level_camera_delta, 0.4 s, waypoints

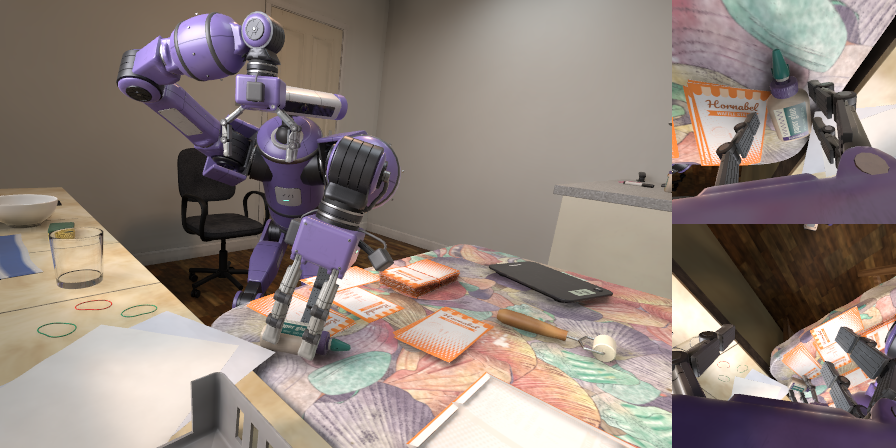R -161 61 825, 0 100 0, 100 0 -4, 126. L -29 278 505, -25 97 -6, -22 -12 -97, 77. Camera 307, 2 23 97, 100 -8 0

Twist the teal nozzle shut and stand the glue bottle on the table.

R500500500500500500437 L501499500500500500475
